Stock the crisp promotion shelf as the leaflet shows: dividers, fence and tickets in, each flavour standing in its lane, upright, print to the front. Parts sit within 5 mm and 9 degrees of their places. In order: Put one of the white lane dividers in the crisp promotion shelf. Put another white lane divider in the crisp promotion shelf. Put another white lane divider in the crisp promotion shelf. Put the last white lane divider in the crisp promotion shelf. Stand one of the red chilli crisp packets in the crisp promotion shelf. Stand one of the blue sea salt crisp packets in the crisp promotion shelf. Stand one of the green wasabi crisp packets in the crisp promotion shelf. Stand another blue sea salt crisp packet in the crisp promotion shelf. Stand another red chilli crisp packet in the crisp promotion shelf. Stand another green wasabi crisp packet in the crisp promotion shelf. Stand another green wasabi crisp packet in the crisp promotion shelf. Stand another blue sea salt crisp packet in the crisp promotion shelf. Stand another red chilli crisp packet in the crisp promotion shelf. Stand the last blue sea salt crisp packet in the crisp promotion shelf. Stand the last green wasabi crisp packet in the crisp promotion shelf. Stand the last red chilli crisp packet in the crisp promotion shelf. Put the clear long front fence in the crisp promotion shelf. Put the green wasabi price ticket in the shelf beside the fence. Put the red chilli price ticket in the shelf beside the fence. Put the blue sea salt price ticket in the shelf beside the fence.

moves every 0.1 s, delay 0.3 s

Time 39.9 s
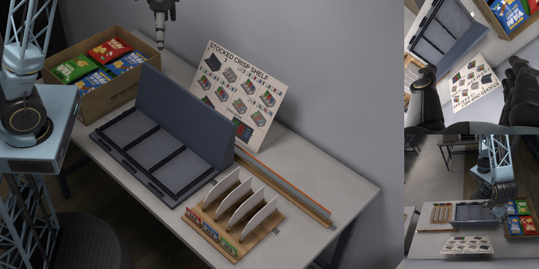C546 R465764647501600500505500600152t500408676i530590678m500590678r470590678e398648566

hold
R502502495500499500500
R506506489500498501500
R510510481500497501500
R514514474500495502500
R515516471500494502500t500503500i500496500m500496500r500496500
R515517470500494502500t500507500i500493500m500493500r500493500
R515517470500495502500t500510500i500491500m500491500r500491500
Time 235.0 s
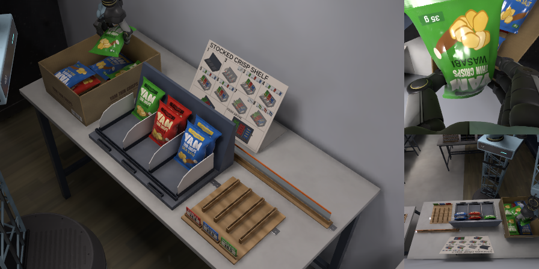C546 R413805696503598521415491551077t500447676i530547678m500548678r470546678e396637632

R510495458516483488500e524498477
R513495455517485487500e533506473
R513497454518490489500e534514476
R513499454518495491500e536522478
R513501453518499492500e541531476
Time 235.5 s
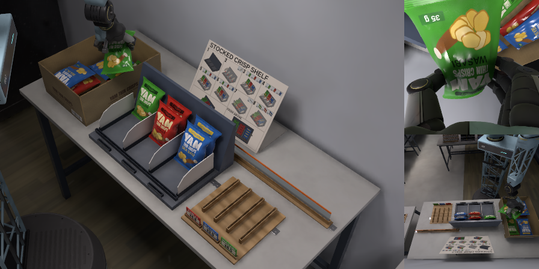C546 R418802674510585551402501519077t500447676i530547678m500548678r470546678e403629620

R514504453519507494500e547543472
R514508454520513497500
R514511458520516501500
R512514464520518503500
R511517469520519504500
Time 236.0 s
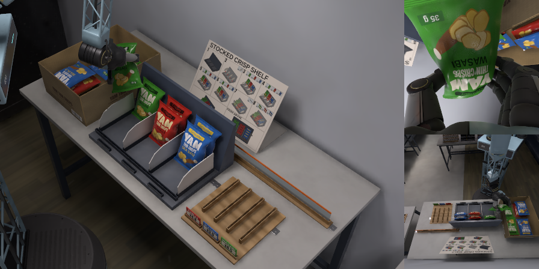C546 R425801649522561576403511520077t500447676i530547678m500548678r470546678e424642606

R511520473520519506500
R511521477519518507500
R510523481516515506500
R508526486514512505500
R508532495509508503500
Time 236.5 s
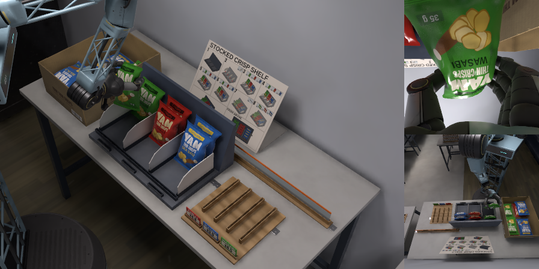C546 R432809631546535581415491552077t500447676i530547678m500548678r470546678e446676585

R509538502505504501500e500545491
R508533504e499532495
R505524503
R502513502
R501506502
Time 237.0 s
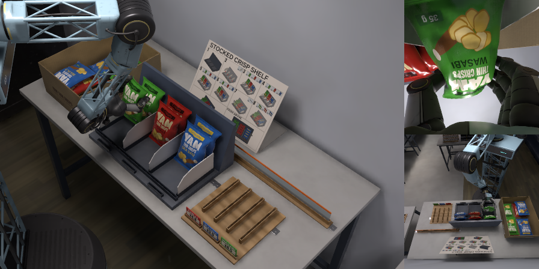C546 R437825627557523579425475562077t500447676i530547678m500548678r470546678e450705572

hold
hold
R500499499500500501500
hold
hold
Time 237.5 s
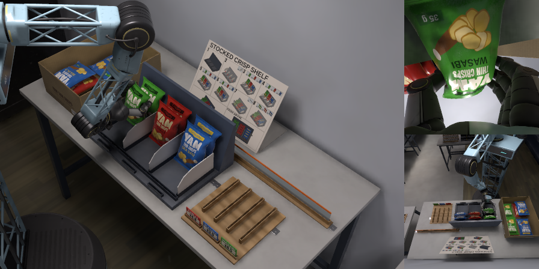C546 R438830628557524579425475562077t500447676i530547678m500548678r470546678e450711571

hold
hold
hold
hold
hold
hold
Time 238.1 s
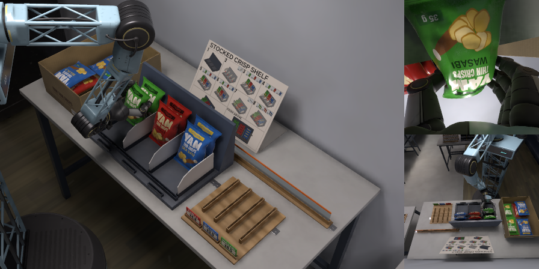C546 R438830628557524579425475562077t500447676i530547678m500548678r470546678e450710571

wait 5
R502506502500501499500
R504512504501501499500
R504514505501501500500
R504513504
R502508501
R500503500
Rt500499500i500502500m500502500r500503500
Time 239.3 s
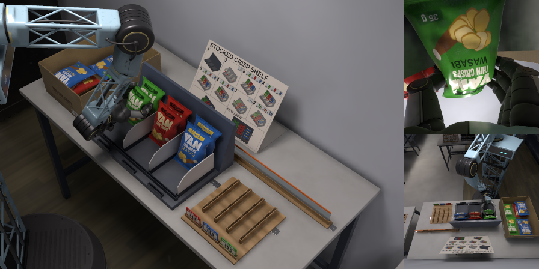C546 R440834629558523578426475562077t500447676i530547678m500548678r470546678e449715572

Rt500494500i500508500m500508500r500509500
Rt500491500i500512500m500511500r500512500
Ri500510500m500510500r500510500
Rt500494499m500507499
Rt500496499m500503499
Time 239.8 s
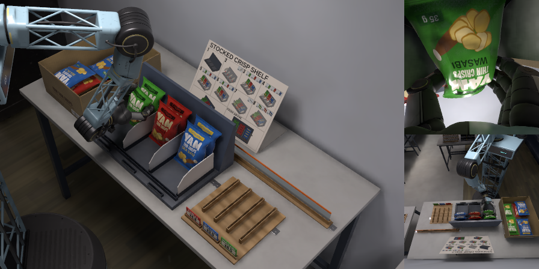C546 R440836630558523578426475562079t500447676i530548678m500549678r470548678e449717572

Rt500497499m500500499
Rt500497499m500500501r500501500
R500498499t500495500i500503500m500502501r500503500
R500496499t500497500i500501499m500501500r500502500
R499496499t500496501i500504500m500503500r500504500
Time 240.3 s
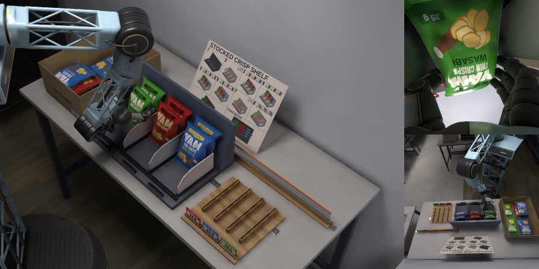C546 R440836630558523578426475562100t500437676i530560678m500561678r470559678e449717572

R499497499t500501501i500502500m500501500r500502500
R498496500t500498500i500505500m500504500r500505500
R498495500t500501500i500501500m500501500r500501500
R498495500t500497500i500504500m500504500r500504500
R499496499t500499500i500501500m500501500r500501500
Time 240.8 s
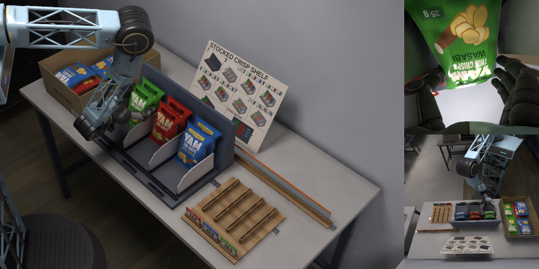C546 R440835629558523578426475562107t500433676i530563678m500563678r470563678e449715572

R500497499t500496500i500504500m500504500r500504500
R501497498t500493500i500507500m500507500r500507500
Rt500490500i500510500m500510500r500510500
Rt500491500
hold
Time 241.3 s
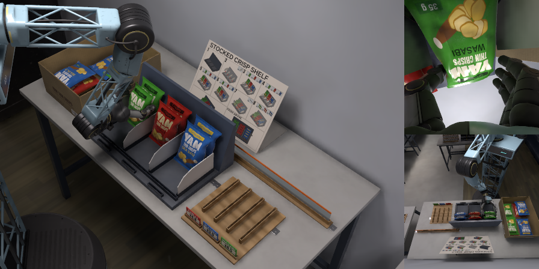C546 R439833629558523578426475562111t500432676i530566678m500566678r470566678e449713572

hold
Rt500499500
hold
hold
hold
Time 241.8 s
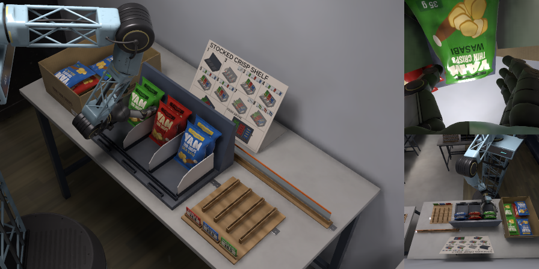C546 R440832629558523578426475562131t500421676i530576678m500576678r470576678e449713572

hold
R495496493
R490491486
R484486480
R481483479499500501500
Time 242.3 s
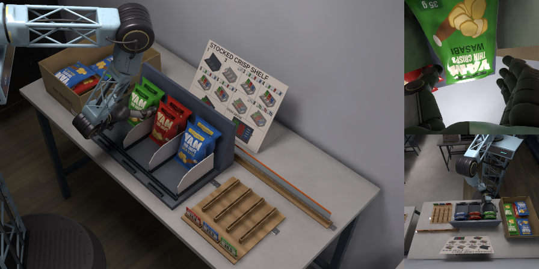C546 R440832629558523578426475562132t500421676i530576678m500576678r470576678e449713572

R480481489497498506500
R482480502495496511500t500503500i500499500m500499500r500499500e503462500
R485479514493496514500t500506500i500496500m500496500r500496500e504450496
R488478520492495515500t500509500i500492500m500492500r500492500e500439503
R489478522492494516500t500511500i500490500m500490500r500490500e494433513
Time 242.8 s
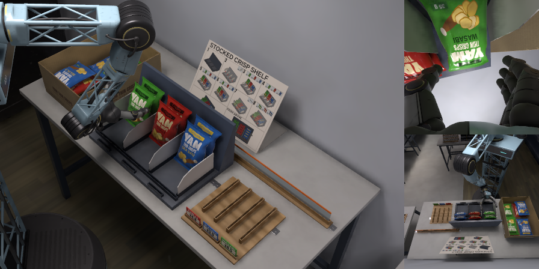C546 R431825620556527578427473562132t500421676i530576678m500576678r470576678e451707570

R491479527491495516500i500489500m500489500r500489500e488431519
R494482532490496516500t500507500i500496500m500496500r500496500e483432521
R496483534489496515500t500505500i500496500m500496500r500496500e479433521
R496485536488496516500t500496500i500499500m500499500r500499500
R496488539487498517500t500496500i500500499m500500499r500500499
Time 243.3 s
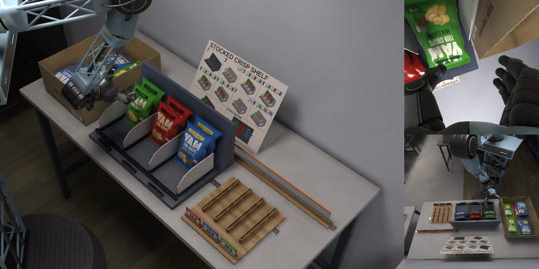C546 R424814631539552576431462561110t500432676i530565678m500565678r470565678e449676574

R498491542486501517500t500500499i500498500m500498500r500498500
R498496544485501515500t500505500e468462534
R497501545483499513500
R497505546482498511500t500502500
R497508542482496508500t500501500
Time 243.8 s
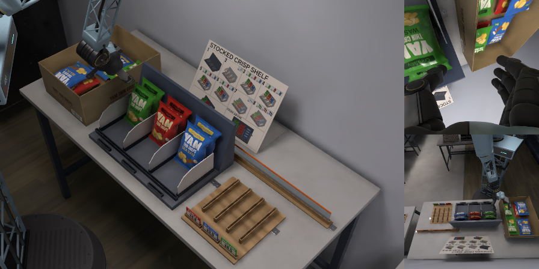C546 R421808651517576563441456568107t500432676i530562678m500562678r470562678e436646586

R497511536483493504500t500504500i500498500m500498500r500498500
R496512533484491501500t500501500i500500499m500500499r500500499
R496513532485490499500t500501500i500501500m500501500r500501500
R496514533484491499500i500501500m500501500r500501500
R496517535484493498500e465524548
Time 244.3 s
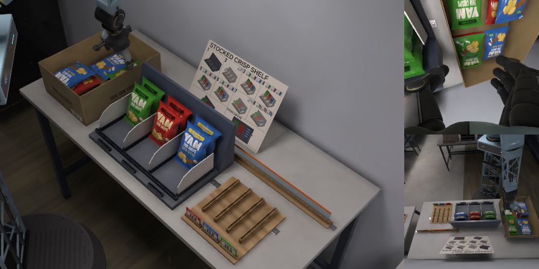C546 R420811674500593537444470577101t500436676i530561678m500560678r470561678e419639609

R496516533485495497500e469527542
R497513525488497497500
R499508516492499497500
R499504508
R500501503499500499500
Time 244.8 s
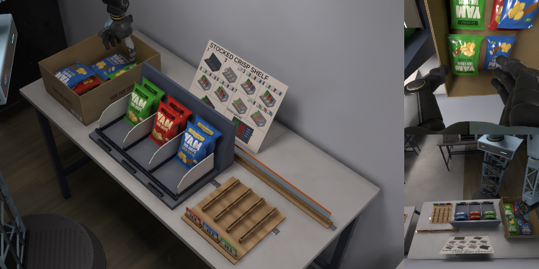C546 R418819692498600508432492573101t500437676i530561678m500561678r470561678e402649634

hold
hold
hold
hold
hold
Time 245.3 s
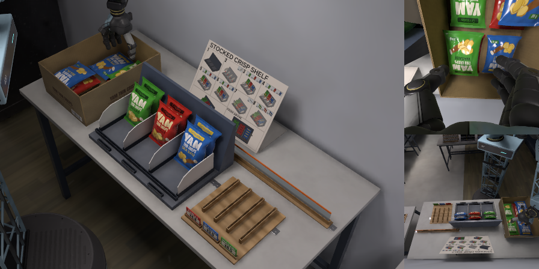C546 R417822697500600501431500573101t500437676i530561678m500561678r470561678e397654640

R504507502498500499500t500501500r500499500
R508516505497500498500t500505500i500498500m500498500r500498500
R513527509495500496500t500501500m500499500
R518536512493500495500t500502500m500499500
R521541513492500494500t500499500
R520540512493500494500
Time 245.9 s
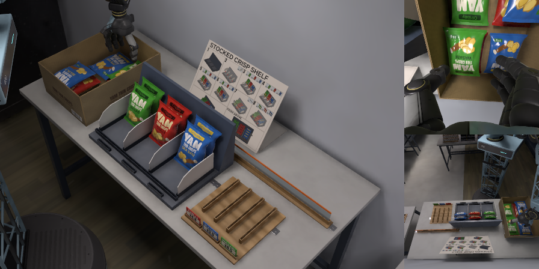C546 R420826698502600497432504573098t500439676i530560678m500560678r470560678e396658642

R514534506496500496500
R507527500
R504521497500499499500
R502516497
R501509499
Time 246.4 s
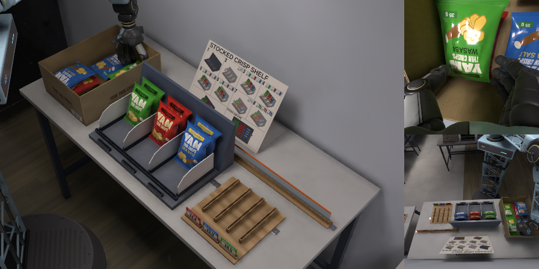C546 R429846703510598485433517572098t500439676i530559678m500560678r470559678e392685651

R499503500
R496500503
R493500507
R491500509
R490500509
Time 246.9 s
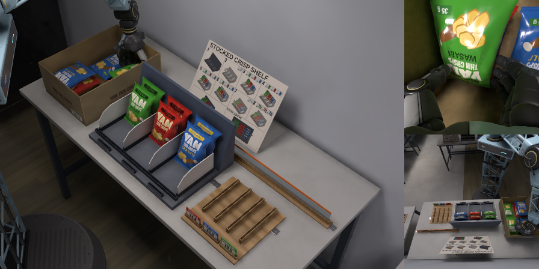C546 R430852703511598485432518571098t500439676i530559678m500560678r470559678e392692652

R491499509
R491499509
R491500509
R491500509
R491500509
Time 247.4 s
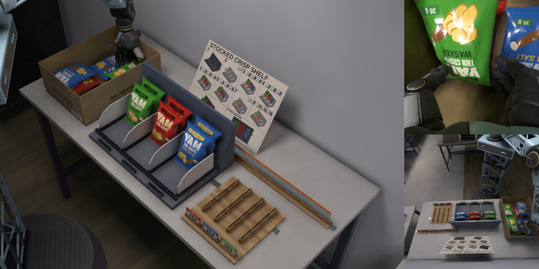C546 R426852707511598485432518571099t500438676i530559678m500560678r470559678e388693653

R492500509
R495500505
Rt500499500i500502500m500501500r500502500
R500498499498501498500t500498500i500503500m500502500
R501497499496501495500i500502500m500501500
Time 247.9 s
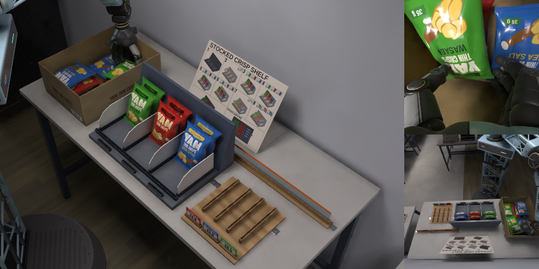C546 R421852713511598485432518571099t500438676i530559678m500560678r470559678e385695655

R500496500495500494500t500496500i500504500m500504500r500503500
R500496500495500495500t500498500i500502500m500501500r500501500
R502497497497500498500t500496500i500505500m500504500r500504500
R504499495500500500500t500500499i500501500m500501500r500501500
R506500494502500502500t500497500i500504500m500504500r500504500
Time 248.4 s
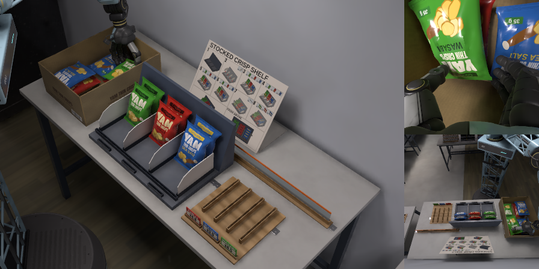C546 R421851713517596480434526570104t500435676i530562678m500562678r470562678e380697657

R506500494502499502500t500499500i500501500m500501500r500501500
R505500494502499502500t500496500i500504500m500504500r500504500
R504501494502500502500t500499500i500501500m500501500r500501500
R505501494502500502500t500496500i500504500m500504500r500504500
R505500494502500502500t500499500i500501500m500501500r500501500
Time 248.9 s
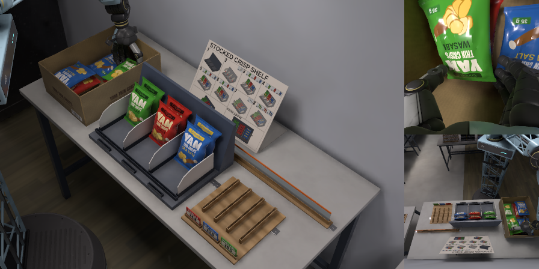C546 R423851710516597480433525570109t500433676i530565678m500565678r470565678e381695657

R506500495502500502500t500496500i500504500m500504500r500504500
R506500495502500502500t500493500i500506500m500506500r500506500
R503500496t500490500i500509500m500509500r500509500
hold
hold
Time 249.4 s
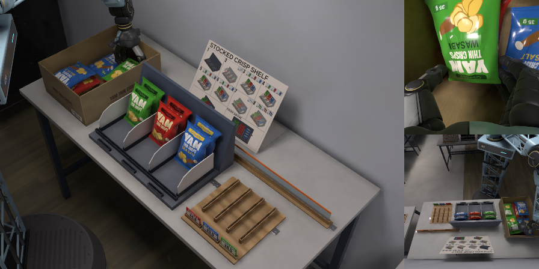C546 R426851707512598484432520571117t500429676i530569678m500569678r470569678e387693654

hold
hold
hold
hold
R499502498502497503500
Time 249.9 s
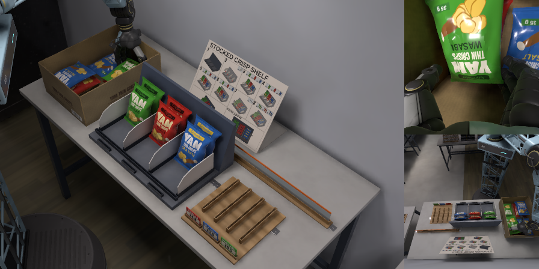C546 R426851707512598485432519571133t500420676i530577678m500577678r470577678e388692653

R498504497505494505500t500501500
R499505496507493506500
R498505496507493507500t500501500i500499500m500499500r500499500
R498505497506493507500t500501500
R499505497506493507500t500501500
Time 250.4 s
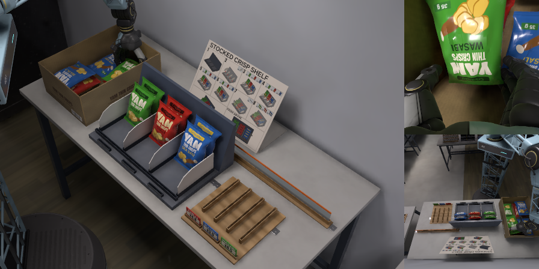C546 R426852706508599490427513567133t500420676i530577678m500577678r470577678e392691651

R499506496507494507500t500503501
R498505497507494506500t500501500r500499500
R498502498504496504500i500501500r500501500
R499500500t500503500i500499500m500499500r500498500
R499500501t500501500r500499500
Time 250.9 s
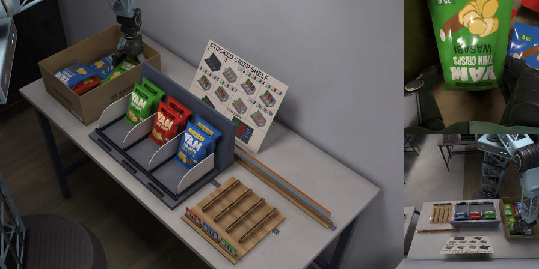C546 R425856705496600502419496558131t500422676i530576678m500576678r470576678e405692642

R498500501t500503500i500496500m500496500r500496500
Rt500503500i500496500m500496500r500496500
R499499500t500503500i500496500m500496500r500496500
R499499501t500503500i500496500m500496500r500495500
Rt500504500i500496500m500496500r500495500
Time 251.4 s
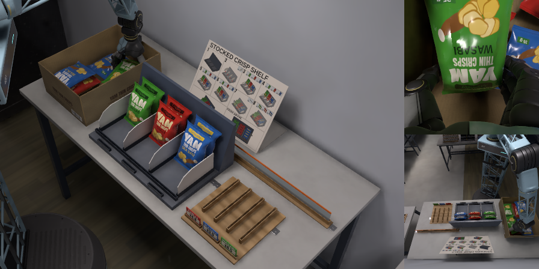C546 R424856705494600504417493556126t500425676i530574678m500574678r470574678e409693639

R498500500t500502500i500496500m500496500r500495500
R498500500t500504500i500496500m500495500r500495500
R499499501i500496500m500495500r500495500
R499498501t500504500i500496500m500495500r500495500
Rt500507500i500496500m500495500r500495500
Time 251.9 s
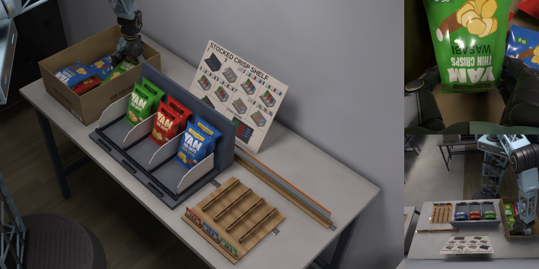C546 R423856705494600504417493556116t500429676i530568678m500568678r470567678e409692640

R498499500t500505500i500495500m500495500r500495500
R498499501t500507500i500495500m500495500r500495500
R498499501t500504500i500495500m500495500r500495500
R498499501t500506500i500495500m500495500r500495500
Rt500504500i500495500m500495500r500495500
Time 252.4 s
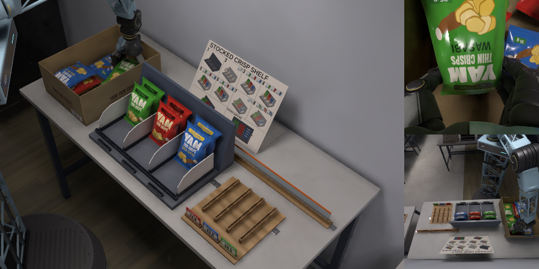C546 R422855706494600504417493556102t500435676i530562678m500560678r470560678e408692640

R499498500i500495500m500495500r500496500
R499498500t500503500i500495500
R499499500t500504500
R499500500t500505500
Rt500505500
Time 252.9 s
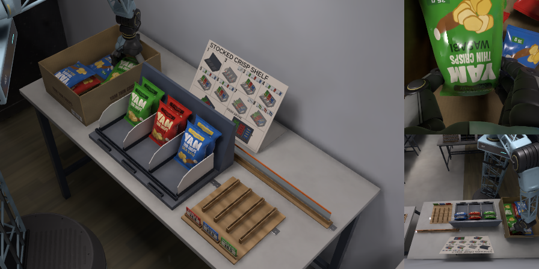C546 R422855706494600504417493556091t500439676i530555678m500554678r470553678e408692640

Rt500501500r500499500
Rt500504500i500497500m500496500r500496500
Rt500507500i500495500m500495500r500495500
Rt500508500i500495500m500495500r500495500
Rt500506500i500495500m500495500r500496500
Ri500496500m500496500r500496500
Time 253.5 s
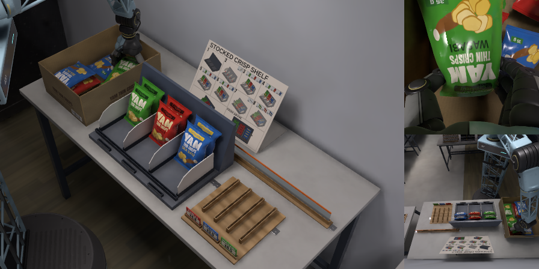C546 R422855707494600504417493556086t500443676i530552678m500552678r470552678e408691640

Ri500496500m500496500
Rt500501500r500497500
hold
hold
Ri500498500
hold
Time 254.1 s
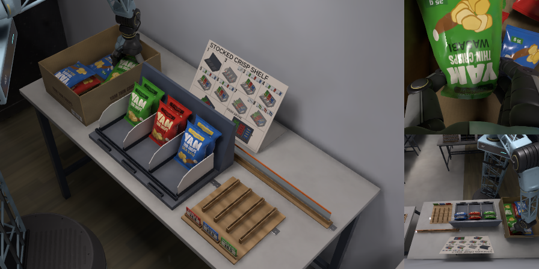C546 R422855707494600504417493556073t500450676i530546678m500545678r470545678e408691640

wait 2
R500492500
R500484500
R500473500500500499500
R500463500499500498500
R499453500498500498500
R499449500498500497500e485453502
R501452500498500497500
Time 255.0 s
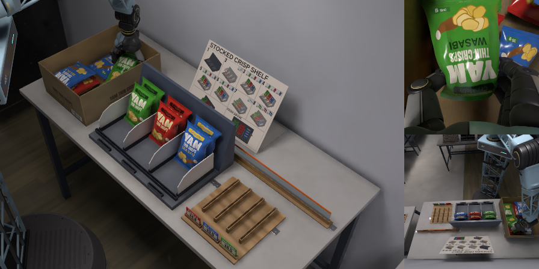C546 R422848707494600504417493556072t500450676i530546678m500545678r470544678e407685640

R500459500498500498500
R500470500498500498500
R500480500
R500490500
R501496500499500500500
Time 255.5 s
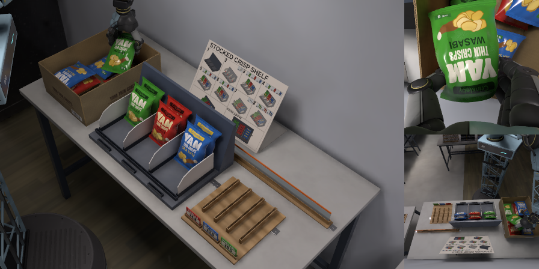C546 R421823707500600502417498556072t500450676i530546678m500545678r470544678e401662640

hold
hold
Rt500500499
R500500500t500500499
Rt500501500
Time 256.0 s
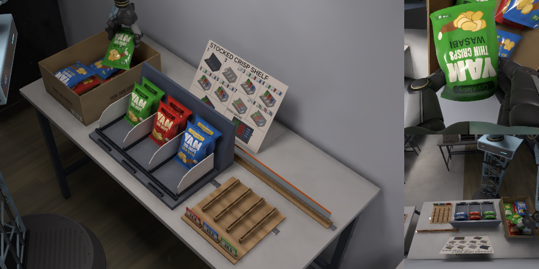C546 R421818707501600500417500556072t500450676i530546678m500545678r470544678e399657640

Rt500500501
hold
hold
Rt500501500
hold
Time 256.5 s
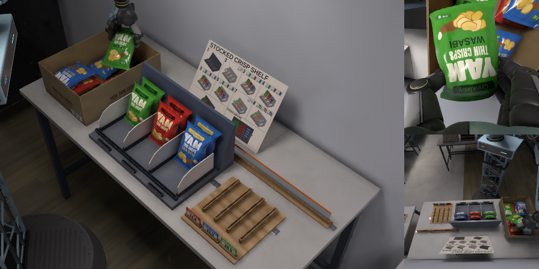C546 R421818707501600500417500556073t500449676i530546678m500545678r470544678e399658640

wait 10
R500494495501501499500
R501488488502501499500
R501481476505502497500
R503477463508504496500
R503476453510505495500
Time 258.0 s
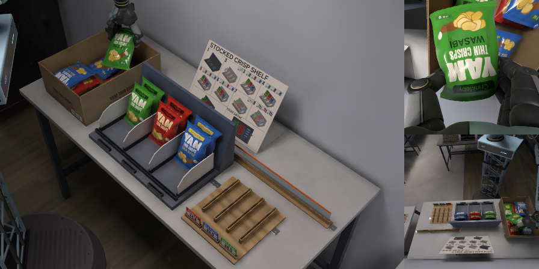C546 R422817706501600501418501557073t500449676i530546678m500545678r470544678e399656640

R504477447511506494500
R504480443511506493500
R504483440511506493500
R504487439511506493500e484478494
R506490438511506493500e493488495
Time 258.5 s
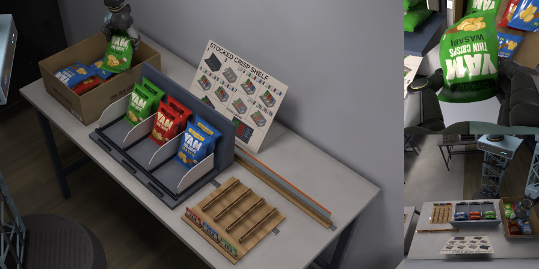C546 R423806686510598516422498563073t500449676i530546678m500545678r470544678e395634631

R508495438511506493500e502498497
R508499440511506493500
R507505443512506493500
R506511446512507493500
R505517454511506493500
